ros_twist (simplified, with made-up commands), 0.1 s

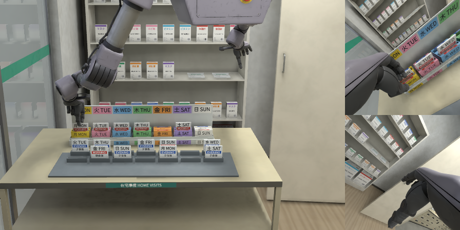R 768 -443 308, 25 -39 -89, 82 -40 41, 96, tips 15 -12 123, 26 105 124, 5 106 125, -16 106 122, -40 102 103. L 490 434 127, 9 -2 -100, -96 27 -10, 17, tips 15 -31 124, 22 -63 125, 5 -63 125, -11 -40 66, -27 -38 59. Base. Camera -1300 515 700, 92 -26 -30, -27 -96 0

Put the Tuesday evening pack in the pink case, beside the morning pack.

right_twist: {linear: {x: 0.000, y: 0.000, z: 0.000}, angular: {x: 0.00, y: 0.00, z: 0.00}}
right_gripper: {position: 0.096}
right_thumb: {thumb_x: 0.000, thumb_y: 0.000, thumb_z: 0.000}
right_index: {index_x: 0.000, index_y: 0.000, index_z: 0.000}
right_middle: {middle_x: 0.000, middle_y: 0.000, middle_z: 0.000}
right_ring: {ring_x: 0.000, ring_y: 0.000, ring_z: 0.000}
right_little: {little_x: 0.000, little_y: 0.000, little_z: 0.000}
left_twist: {linear: {x: -0.228, y: 0.024, z: -0.051}, angular: {x: 0.02, y: -0.11, z: 0.01}}
left_gripper: {position: 0.019}
left_thumb: {thumb_x: 0.000, thumb_y: 0.000, thumb_z: 0.000}
left_index: {index_x: 0.000, index_y: 0.000, index_z: 0.000}
left_middle: {middle_x: 0.000, middle_y: 0.000, middle_z: 0.000}
left_ring: {ring_x: 0.000, ring_y: 0.000, ring_z: 0.000}
left_little: {little_x: 0.000, little_y: 0.000, little_z: 0.000}
cmd_vel: {linear: {x: 0.000, y: 0.000}, angular: {z: 0.00}}
